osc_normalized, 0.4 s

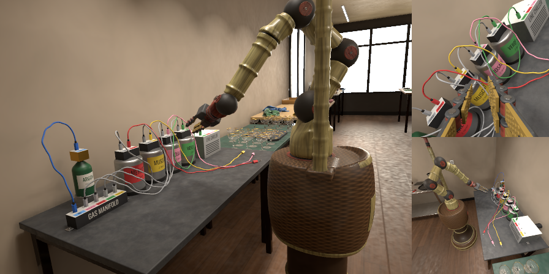R 530 87 1061, 83 -39 -40, -56 -59 -59, 28. Base. Camera -141 1105 1265, 50 -84 -21, -87 -50 -6

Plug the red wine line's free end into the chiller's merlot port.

[-0.228, -0.418, 0.100, 0.505, -0.122, -0.553, 0.58, 0.000, 0.000, 0.000]
